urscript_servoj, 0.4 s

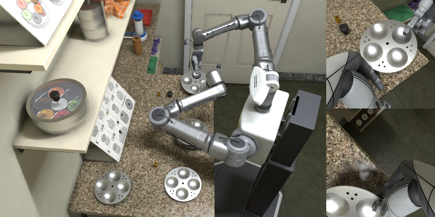R joints 110 87 -111 112 133 -72 89, 502 -313 919, -45 74 -50, 28 -41 -87, 0, tips 17 43 134, 18 56 135, 7 47 72, -11 44 63. L joints 88 18 -60 136 72 -94 152, 342 -192 945, -37 -51 -78, -88 -7 47, 13, tips 15 -30 134, 16 -71 136, 7 -47 80, -11 -44 71. Torso joints 558. Base. Camera 45 922 2141, 32 -55 -77, -89 -46 -4
servoj([1.9259, 1.5211, -1.9392, 1.9566, 2.3217, -1.2586, 1.5606]) # right
rq_move(255) # right
set_thumb([0.017, 0.043, 0.134]) # right
set_index([0.018, 0.056, 0.135]) # right
set_middle([0.007, 0.047, 0.072]) # right
set_ring([-0.011, 0.044, 0.063]) # right
servoj([1.5304, 0.3080, -1.0532, 2.3711, 1.2602, -1.6429, 2.6571]) # left
rq_move(223) # left
set_thumb([0.015, -0.030, 0.134]) # left
set_index([0.016, -0.071, 0.136]) # left
set_middle([0.007, -0.047, 0.080]) # left
set_ring([-0.011, -0.044, 0.071]) # left
set_torso([0.558])
set_base([0.000, 0.000, 0.0000])

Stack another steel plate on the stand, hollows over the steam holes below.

servoj([1.9075, 1.5156, -1.9114, 1.8894, 2.4167, -1.3151, 1.5019]) # right
set_thumb([0.020, 0.074, 0.119]) # right
set_index([0.024, 0.026, 0.117]) # right
set_middle([0.007, 0.048, 0.068]) # right
set_ring([-0.011, 0.045, 0.061]) # right
servoj([1.5306, 0.3088, -1.0517, 2.3716, 1.2629, -1.6427, 2.6561]) # left
rq_move(222) # left
set_index([0.016, -0.072, 0.135]) # left
